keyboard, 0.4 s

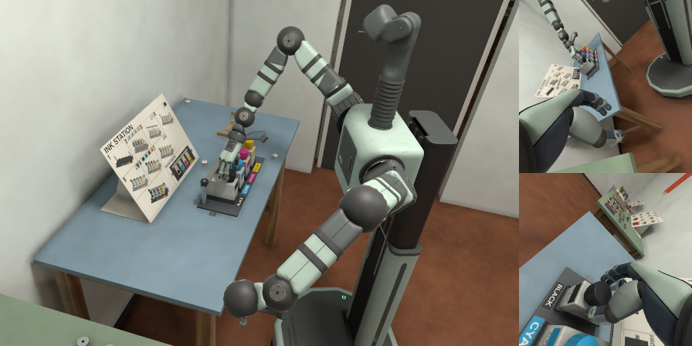R -38 921 1235, 0 100 0, -51 0 -86, 48, tips 12 9 104, 20 70 105, 6 69 105, -8 34 55. L 19 853 617, 0 100 0, 8 0 -100, 39, tips 13 -14 105, 20 -65 105, 5 -65 105, -8 -34 56. Base. Camera 1864, 4 59 80, 100 -7 0

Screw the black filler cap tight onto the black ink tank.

R> q49 x6 thumb 0 4 0 index 0 -5 -1 middle 0 -4 0 L> x1
